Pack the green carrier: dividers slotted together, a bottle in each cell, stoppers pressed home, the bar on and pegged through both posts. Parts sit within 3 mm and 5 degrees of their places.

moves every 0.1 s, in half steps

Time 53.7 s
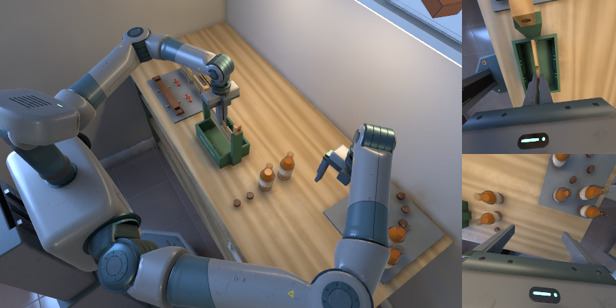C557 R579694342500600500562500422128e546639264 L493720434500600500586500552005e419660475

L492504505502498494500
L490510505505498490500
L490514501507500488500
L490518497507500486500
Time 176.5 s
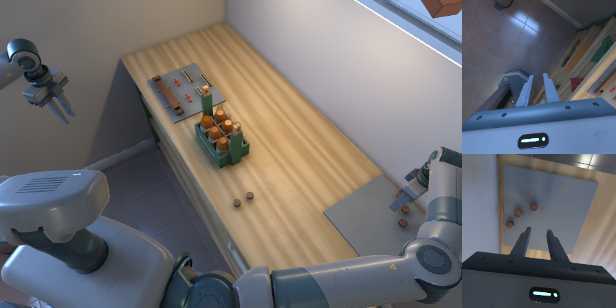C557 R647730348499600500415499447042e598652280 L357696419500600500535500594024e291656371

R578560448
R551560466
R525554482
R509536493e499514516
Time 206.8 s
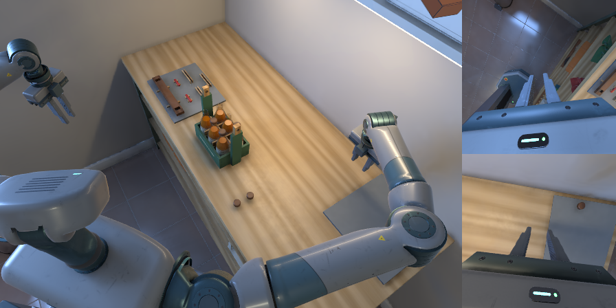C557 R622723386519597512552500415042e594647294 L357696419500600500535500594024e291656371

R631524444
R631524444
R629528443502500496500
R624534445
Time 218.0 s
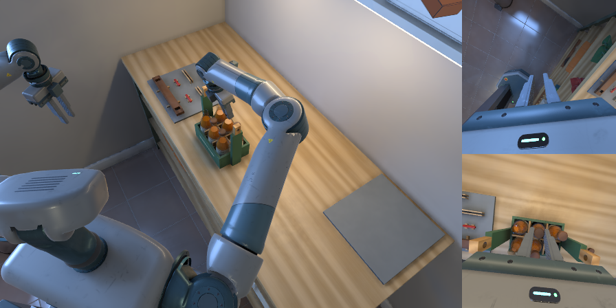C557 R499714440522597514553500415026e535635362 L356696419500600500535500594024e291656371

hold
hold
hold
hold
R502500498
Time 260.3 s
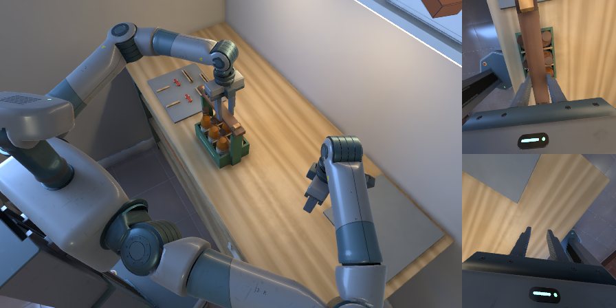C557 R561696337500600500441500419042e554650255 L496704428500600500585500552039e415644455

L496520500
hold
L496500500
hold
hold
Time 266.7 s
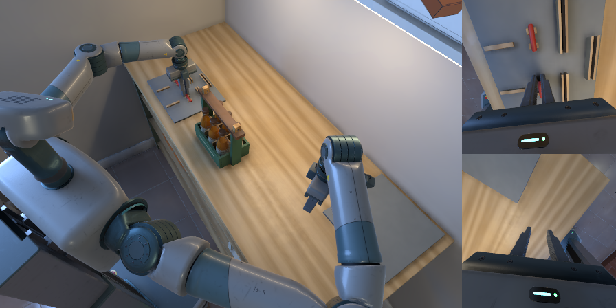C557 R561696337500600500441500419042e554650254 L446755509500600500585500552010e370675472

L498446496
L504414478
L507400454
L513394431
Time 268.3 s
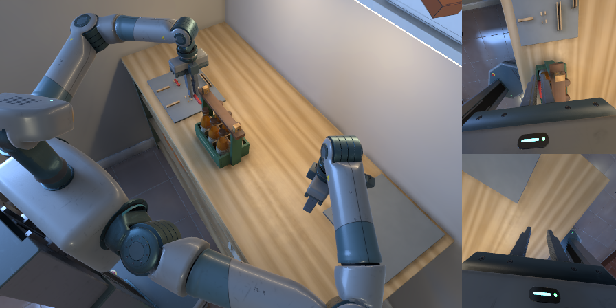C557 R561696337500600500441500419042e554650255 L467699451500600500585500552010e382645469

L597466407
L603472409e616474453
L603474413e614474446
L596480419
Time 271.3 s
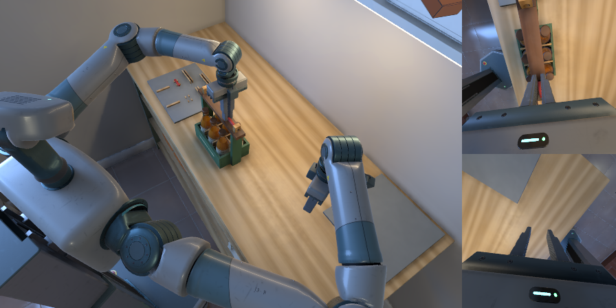C557 R561696337500600500441500419042e554649255 L498702425500600500585500552010e418643453

L512498471
L514498471
L514498473
L510498479
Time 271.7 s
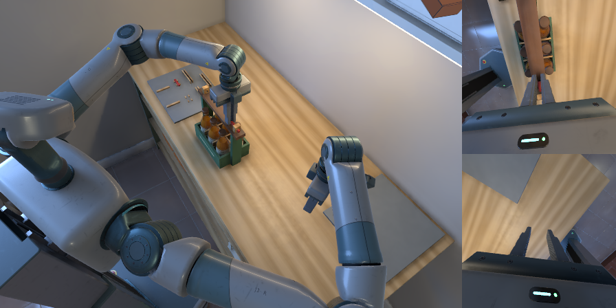C557 R561696337500600500441500419042e554649255 L501702420500600500585500552010e422642450

L505498486
hold
hold
hold
L496498498500500500514
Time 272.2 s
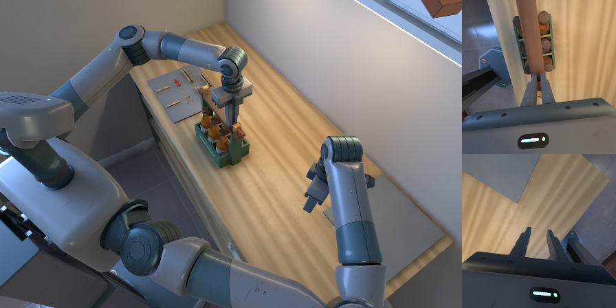C557 R561696337500600500441500419042e554649255 L502702418500600500585500552010e423642449

hold
hold
hold
L496484500
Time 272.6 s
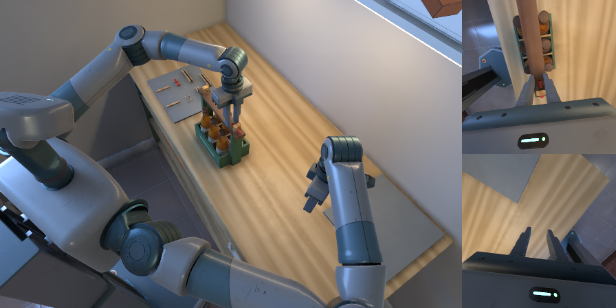C557 R561696337500600500441500419042e554649255 L502702418500600500585500552024e423642449

L498464500
L494444506
L485438519
L469444544
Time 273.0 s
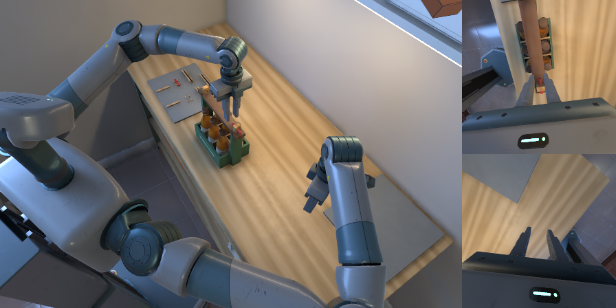C557 R561696337499600500441500419042e554649255 L501693420500600500586500552024e422638449

L452454573
L439470596500500500494
L430480609
L425490613
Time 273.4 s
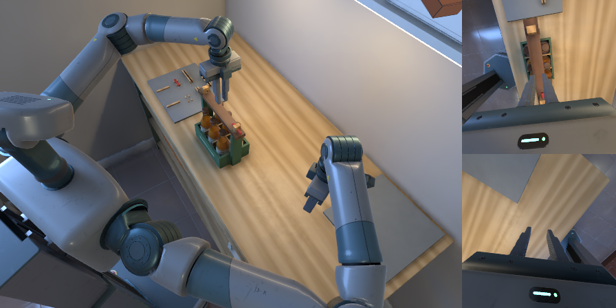C557 R561696337500600500441500419042e554649255 L491688436500600500586500552018e412636456

L425498613
L425504613
L427510615
L425516615
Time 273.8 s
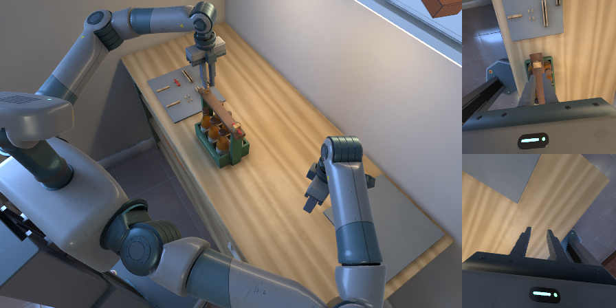C557 R561696337499600500441500419042e554650254 L479689456500600500586500552018e397638463

L425524615
L427532613
L430540609e434528523
L430548607e440528520
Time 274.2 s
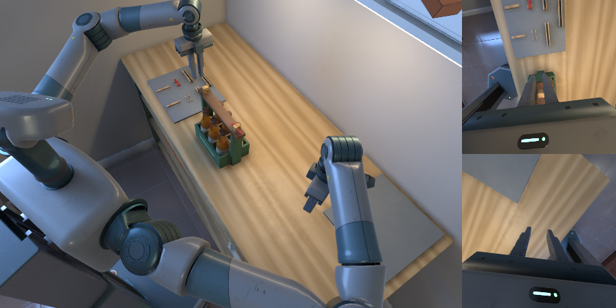C557 R561696337500600500441500419042e554650254 L469694473500600500586500552018e385643468

L432554605
L432556605
L432560603
L432562603
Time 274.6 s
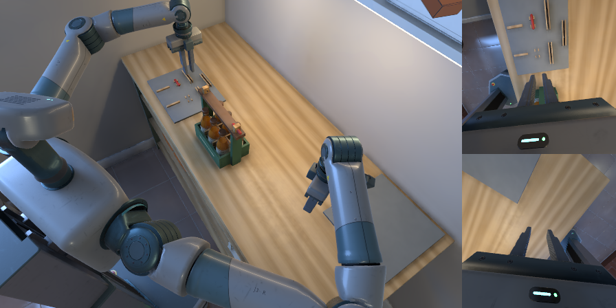C557 R561696337499600500441500419042e554650254 L456705493500600500586500552018e375649471

L434562601
L434564601
L434564599
L434566599
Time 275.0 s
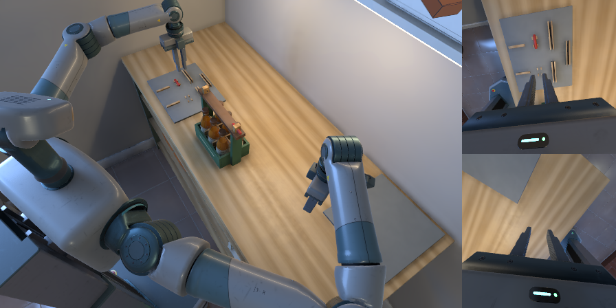C557 R561696337500600500441500419042e554650254 L447715508500600500586500552018e369655472

L434566599
L437570598
L437574596
L443582588
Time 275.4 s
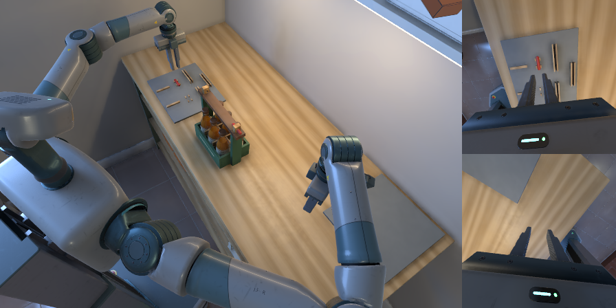C557 R561696337500600500441500419042e554650254 L435729527500600499586501552018e369661473

L450586576
L462584557
L478574532
L489554513
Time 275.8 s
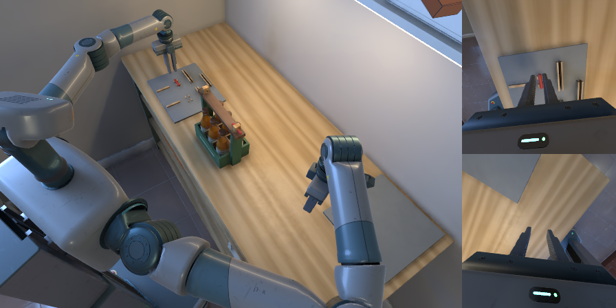C557 R561696337500600500441500419042e554650254 L429743537500600499585500552018e373669472

L496530502
L498510500
hold
hold
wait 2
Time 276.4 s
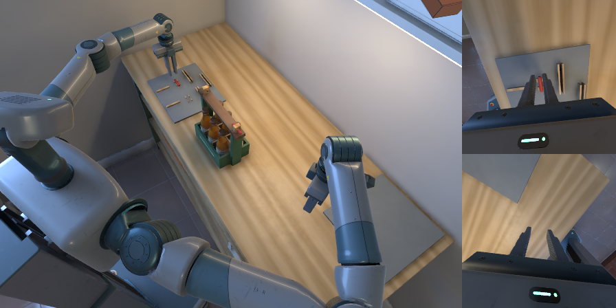C557 R561696337500600500441500419042e554650254 L429746537500600500586500552018e373671472

hold
L498498496
hold
hold
L498498498
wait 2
L496518500
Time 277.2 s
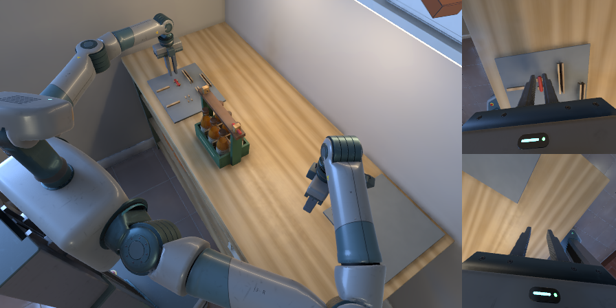C557 R561696337500600500441500419042e554650254 L429746537500600500586500552018e373671472

L494536502
L494548502
L496546502
L498530498
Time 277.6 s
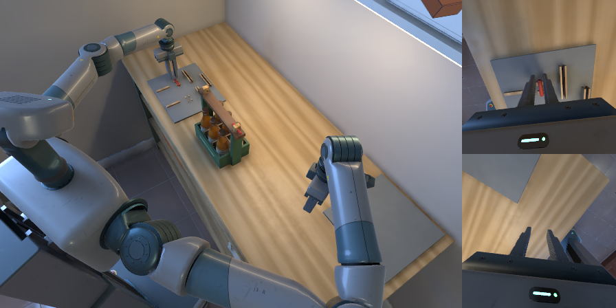C557 R561696337500600500441500419042e554650254 L429753537500600500585500552018e375674471

L500516494
L500502494
hold
hold
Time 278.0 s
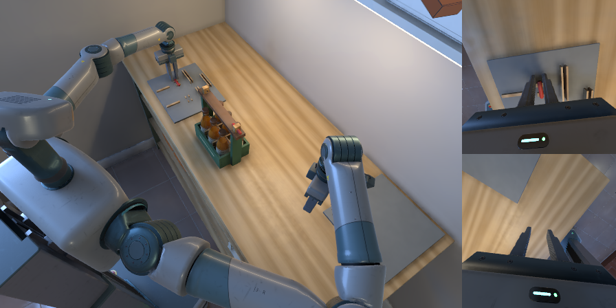C557 R561696337500600500441500419042e554650254 L429755537500600500586500552018e375676471

hold
L498498498500500498482
hold
hold
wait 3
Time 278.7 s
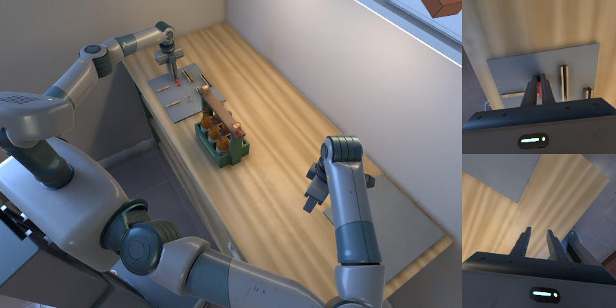C557 R561696337500600500441500419042e554650254 L429755537501600500586499552010e374676471

L496474498
L498448494
L508418479
L521404459
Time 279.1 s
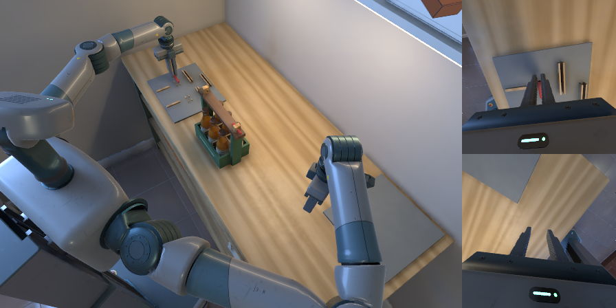C557 R561696337500600500441500419042e554650254 L430746535501600501585499552010e372672472

L535398438
L542400425
R498498500 L549404413
L551406410
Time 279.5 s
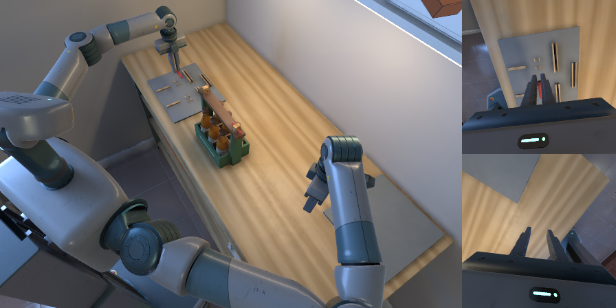C557 R561696337499600500441500419042e554650254 L438729523501600501586499552010e367663473

L555410406e516452499
L555414404e524452498
L556416402
L556418402
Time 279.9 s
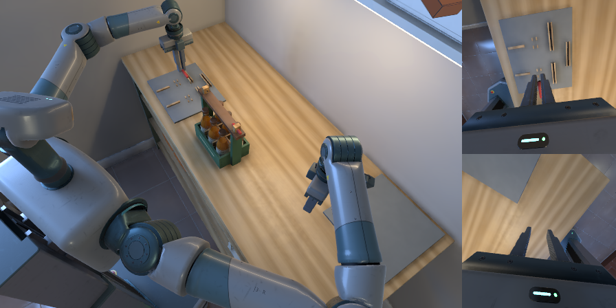C557 R561697337499600500441500419042e554650254 L448715507500600501585499552010e368655473

L558416402498498500500
L558420400
L558424400
L558428400
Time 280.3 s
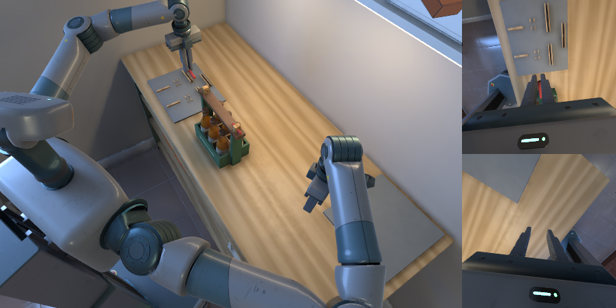C557 R561696337500600500441500419042e554650254 L458701490500600501585499553010e374648471

L553442406
L546460415
L533492438
L521516459
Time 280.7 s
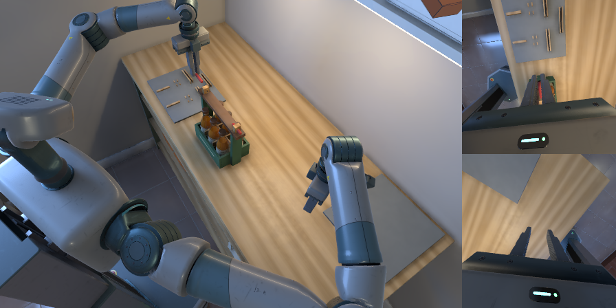C557 R561696337499600500441500419042e554650255 L466696477500600501585499553010e382644469

L509534481498500500500
L503538492
L498528498
hold
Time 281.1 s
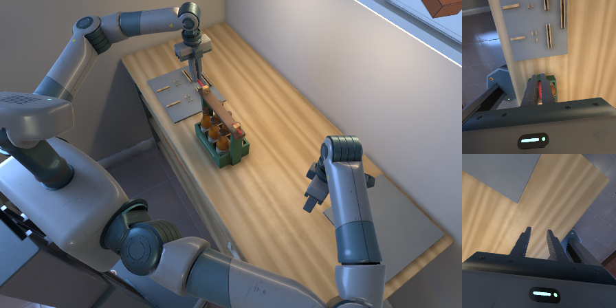C557 R561696337500600500441500419042e554650255 L467702475500600500585500552010e383647469

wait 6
L496498500
hold
L496498502
hold
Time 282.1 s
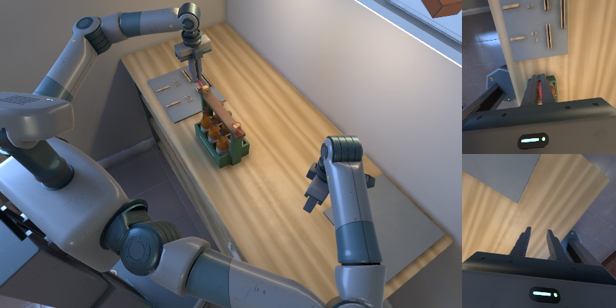C557 R561696337500600500441500419042e554650254 L467702475500600500585500553010e383647469

L496498500
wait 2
L498498496
L502498494
L505498490
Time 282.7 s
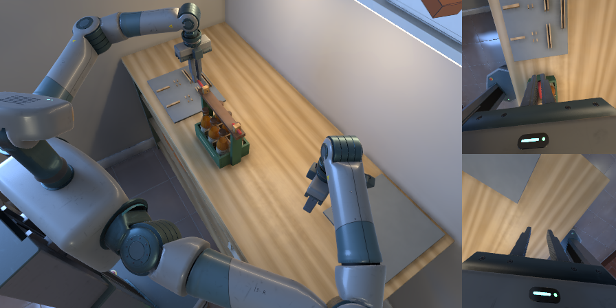C557 R561696337500600500441500419042e554650254 L467702475500600500585500553010e383647469

L505498488
hold
hold
hold
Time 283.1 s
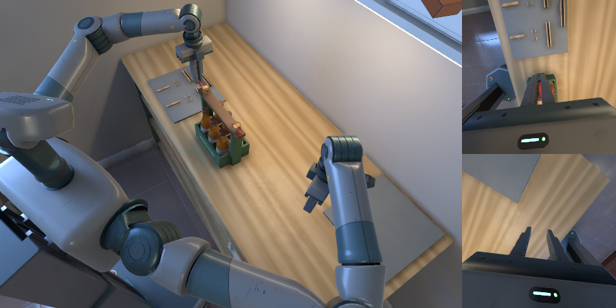C557 R561696337499600500441500419042e554650254 L468702474500600500585500553010e384647469

hold
L503498488
L510500479
L514498471
L514498471
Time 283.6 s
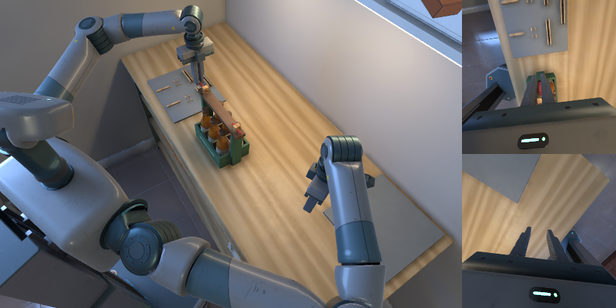C557 R561696337500600500441500419042e554650255 L470702471500600500585500553010e385647469

L512498473
L510498479
L505498486
hold
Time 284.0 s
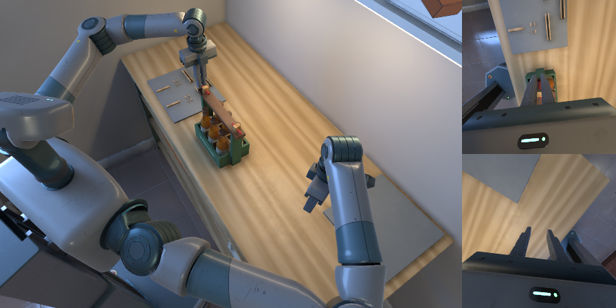C557 R561696337499600500441500419042e554650255 L472702467500600500585500553010e388647468

hold
hold
L496498498500500500514
hold
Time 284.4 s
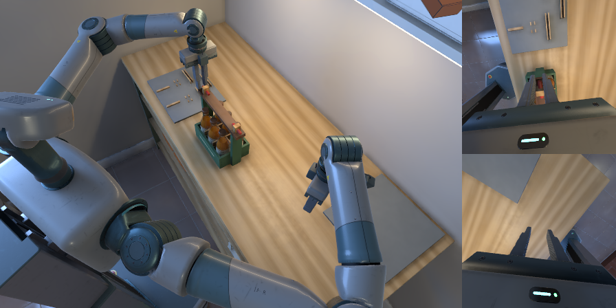C557 R561696337500600500441500419042e554650255 L472702467500600500585500553025e388647468

hold
hold
L498496500
L498478500
L494458500
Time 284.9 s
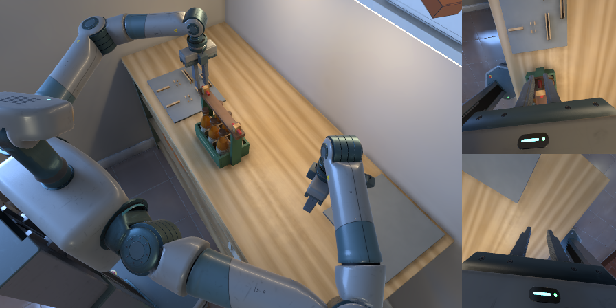C557 R561696337500600500441500419042e554650255 L473700467500600500585500553024e388646468

L482442499
L464438497e476464500
L436442497
L408446497
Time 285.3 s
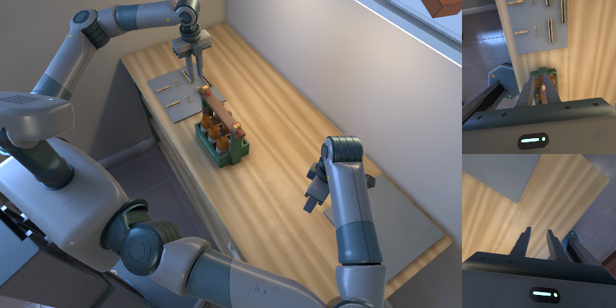C557 R561696337499600500441500419042e554649254 L466690466500600500585500552024e384641468

L390454494e401460509
L382460493e391460506
L382466493
L388472492
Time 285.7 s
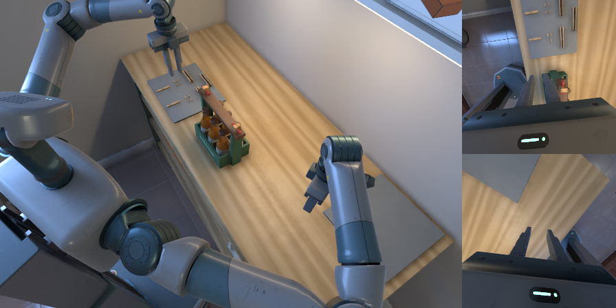C557 R561696337500600500441500419042e554650254 L449684466501600501585499553024e365635469

L408480493
L430484497
L458492497
L478496498
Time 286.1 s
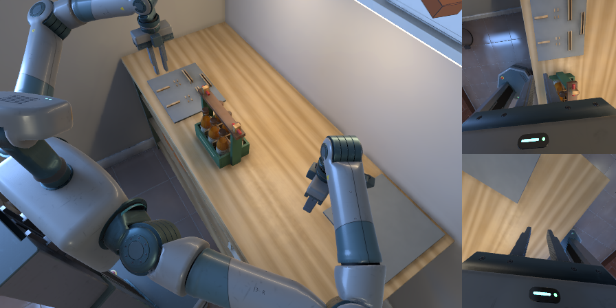C557 R561696337500600500441500419042e554650254 L436681465500600500585499552024e353634469

hold
hold
hold
hold
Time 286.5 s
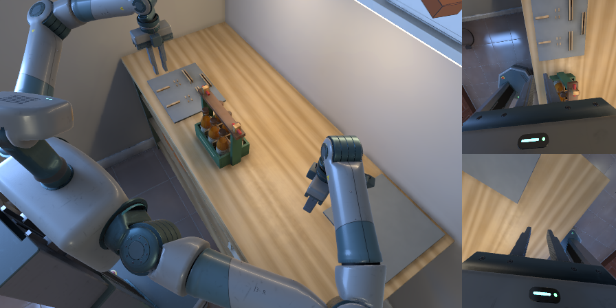C557 R561696337499600500441500419042e554649254 L436681465500600500585500553024e353634469

hold
hold
hold
hold
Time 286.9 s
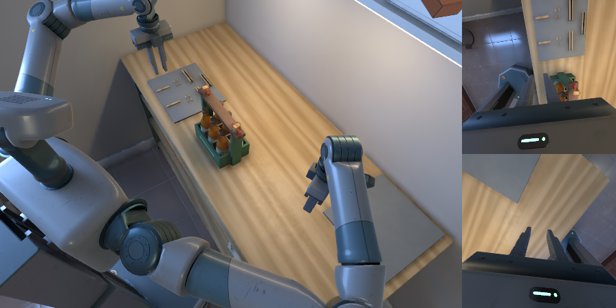C557 R561696337500600500441500419042e554649254 L436681465500600500585500553024e353634469

done
